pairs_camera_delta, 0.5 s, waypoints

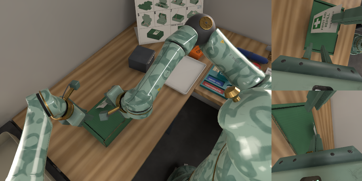R -102 42 653, -53 3 85, -56 -77 -32, 0. L -187 93 644, 29 26 92, 77 51 -38, 28. Base. Camera 724, -2 -57 -82

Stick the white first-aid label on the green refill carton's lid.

R: position x=+20 y=+35 z=+23 rotation rx=-0.3 ry=-0.8 rz=-1.0 grip=-1 | L: position x=+12 y=-10 z=+11 | base forward=+0 left=+0 turn_left=-0.1
